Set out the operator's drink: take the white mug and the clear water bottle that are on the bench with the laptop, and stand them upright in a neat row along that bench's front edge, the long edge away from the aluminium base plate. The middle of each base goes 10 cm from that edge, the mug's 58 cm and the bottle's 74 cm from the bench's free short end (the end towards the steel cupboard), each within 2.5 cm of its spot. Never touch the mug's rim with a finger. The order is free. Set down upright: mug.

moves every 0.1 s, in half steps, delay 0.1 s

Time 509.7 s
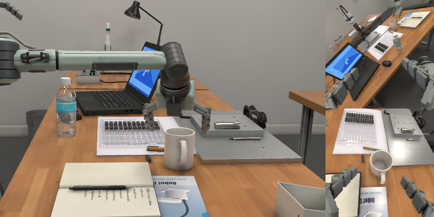C513 R512574509508577563599500487116e424528451 L366519640582553478459527413116e272557671

R507566544
R506560543
R503548534
R502536527500500500460
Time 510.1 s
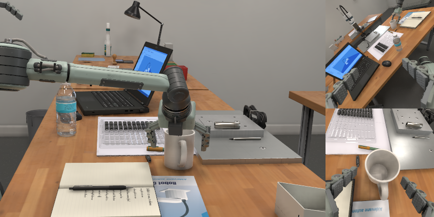C513 R513589519508577563599500487116e428531454 L366519640582553478459527413116e272557671

R503526521500500500460
R503520519500500500460
R501512510
hold
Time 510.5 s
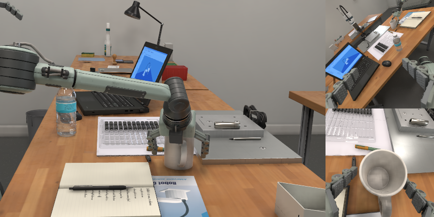C513 R514595524508577564599500488113e430533456 L366519640582553478459527413116e272557671

R500500500500500500460
R502498499500500500464
hold
hold
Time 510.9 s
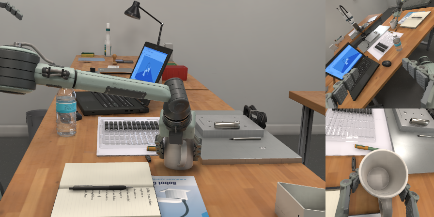C513 R514595524508577563599500488077e431533456 L366519640582553478459527413116e272557671

hold
hold
hold
hold
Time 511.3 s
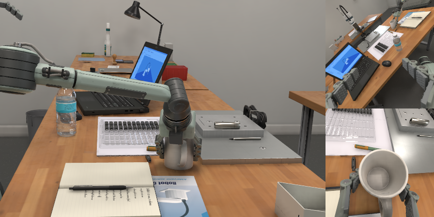C513 R514595524508577563599500487076e431533456 L366519640582554478459527413116e272557671

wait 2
R496478501e496502495
R487456503500498500500e489498491
R473436508500494500500e480490486
R458430510500492500500
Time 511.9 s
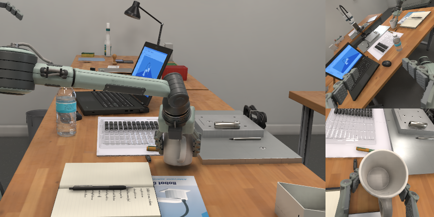C513 R513591524508577563599500488076e429532455 L366519640582554478459527413116e272557671

R435440517500490500500
R416456523500488500500
R403476529501486502500
R394490531501484502500
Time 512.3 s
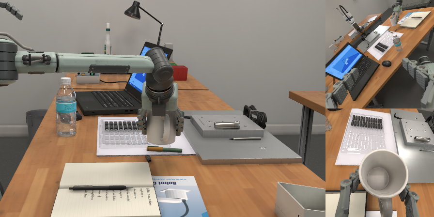C513 R499578527504577563600499495076e421528450 L366519640582554478459527413116e272557671

R390498530501482502500
R390498530501482502500
R390500530501484502500e457498482
R389500531500484503500
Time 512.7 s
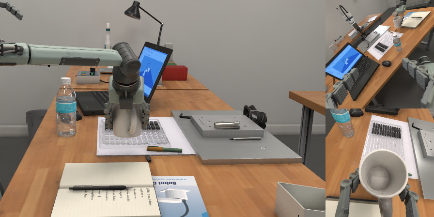C513 R476577534496577563600499507076e410524444 L366519640582554478459527413116e272557671

R389498531500484503500
R392500531501486502500
R397506529501488502500
R405516528501490502500
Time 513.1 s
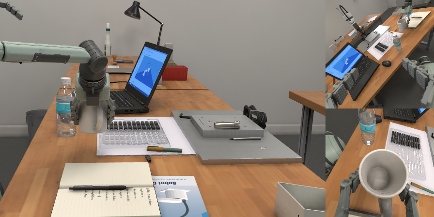C513 R452577541490577562599499517076e400522440 L366519640582554478459527413116e272557671

R423528522501494502500
R442536516
R464536510
R480528504
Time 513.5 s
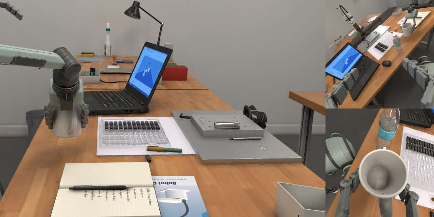C513 R435583546487577562598500521076e394521439 L366519640582554478459527413116e272557671

R490514501
hold
hold
R502500499
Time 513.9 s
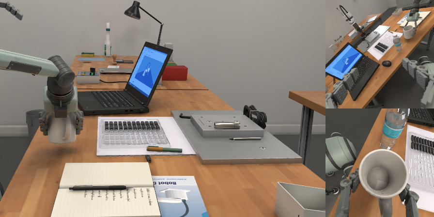C513 R432587546486577562598500522076e394520439 L366519640582553478459527413116e272557671

R502504499
R500520500
R500534500
R500534500
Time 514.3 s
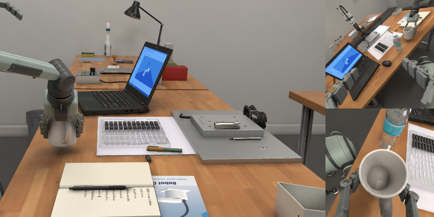C513 R432591546486577562598500522076e395520439 L366519640582553478459527413116e272557671

R500526500
R499514498
hold
hold
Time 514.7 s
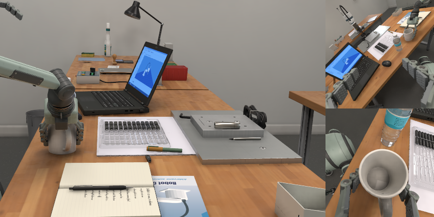C513 R432595546486577563598500522076e397520440 L366519640582553478459527413116e272557671

R500500500500498500528
R500498500
hold
hold
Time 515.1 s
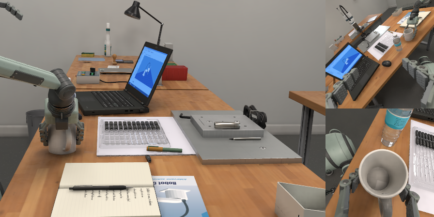C513 R432595546486577562597500522082e397521440 L366519640582553478459527413116e272557671

hold
hold
hold
hold
R502484490499500498512
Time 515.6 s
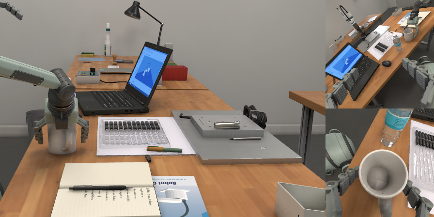C513 R432595546486577562597500522104e397521440 L366519640582553478459527413116e272557671

R504466478
R507446465497500500500
R510430457496500501500
R510422454496500501500e452502491
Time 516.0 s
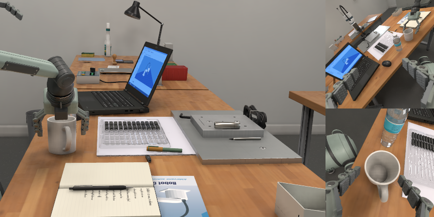C513 R433586540486578561598500522105e391520439 L366519640582553478459527413116e272557671

R512420453496500498500e458510492
R510430457e474526491
R507442465497498500500e494542490
R506458476e508546491
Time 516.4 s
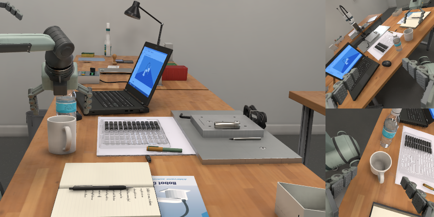C513 R435569531488580559598499522116e381522436 L366519640582553478459527413116e272557671

R505472485498500501500e513540494
R502488490e507524496
Re504510499
hold
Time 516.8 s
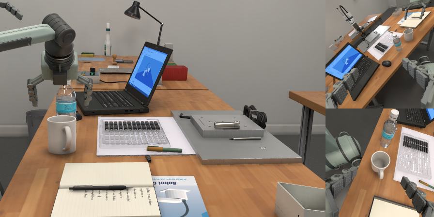C513 R436564527487580558598500522116e382530435 L366519640582553478459527413116e272557671

hold
hold
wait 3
R500500503
hold
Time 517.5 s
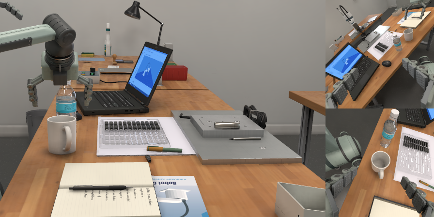C513 R436564527487580558598500522116e383531435 L366519640582553478459527413116e272557671

R500500500
hold
hold
hold
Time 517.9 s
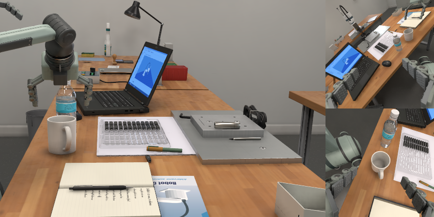C513 R436564528487580558598500522116e383530435 L366519640582553478459527413116e272557671

hold
hold
hold
hold
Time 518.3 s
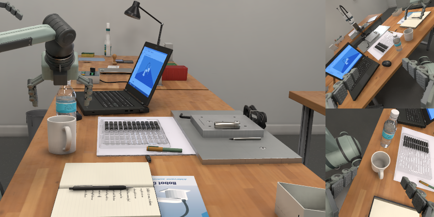C513 R436564528487580558598500522116e383531435 L366519640582553478459527413116e272557671

done
